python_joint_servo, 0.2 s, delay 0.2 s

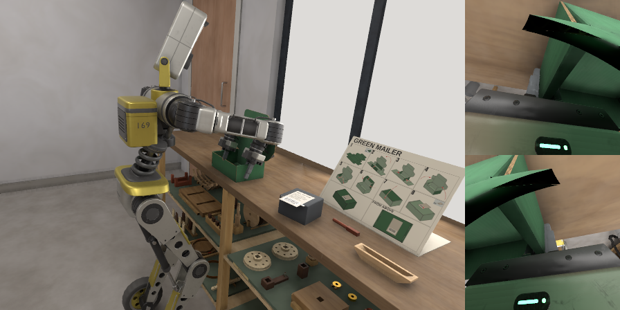R joints 80 22 -99 82 102 -87 59, 396 -77 828, -38 0 -92, -1 -100 0, 9. L joints 77 35 -95 89 95 -88 53, 403 157 821, -33 0 -94, -1 -100 1, 13. Torso joints 392. Base. Camera -354 -1137 1330, 51 81 -30, 85 -52 6
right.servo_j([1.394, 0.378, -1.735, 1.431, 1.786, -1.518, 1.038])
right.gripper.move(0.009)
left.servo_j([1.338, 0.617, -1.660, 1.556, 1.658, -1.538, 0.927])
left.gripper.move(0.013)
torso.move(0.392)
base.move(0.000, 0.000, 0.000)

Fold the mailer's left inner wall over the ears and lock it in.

right.servo_j([1.391, 0.374, -1.735, 1.419, 1.791, -1.523, 1.028])
right.gripper.move(0.007)
left.servo_j([1.338, 0.599, -1.655, 1.518, 1.708, -1.593, 0.905])
base.move(0.000, 0.000, 0.001)
